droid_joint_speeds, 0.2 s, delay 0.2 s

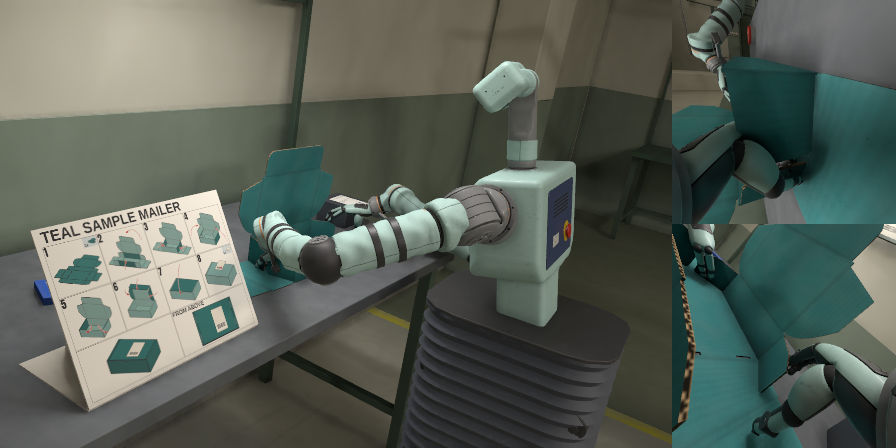R joints 31 21 -11 109 46 -70 21, 583 -136 822, 35 18 -92, 82 41 40, 70, tips 13 -2 104, 17 82 105, 3 81 105. L joints 56 58 -52 89 105 -40 -75, 615 183 796, 63 -6 -77, 10 99 0, 0, tips 13 -22 103, 17 -32 101, 4 -35 103. Torso joints 179. Base. Camera -279 1415 1441, 47 -82 -32, -84 -53 14

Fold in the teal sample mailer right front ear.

[0.34, -0.24, -0.43, -0.02, -0.28, -1.08, 1.25, 0.13, 0.000, 0.000, 0.000, 0.000, 0.000, 0.000, 0.000, 0.000, 0.000, 0.00, -0.01, 0.00, -0.01, 0.00, 0.00, -0.01, 1.00, 0.000, 0.000, 0.000, 0.000, 0.000, 0.000, 0.000, 0.000, 0.000, 0.002, 0.000, 0.000, 0.00]
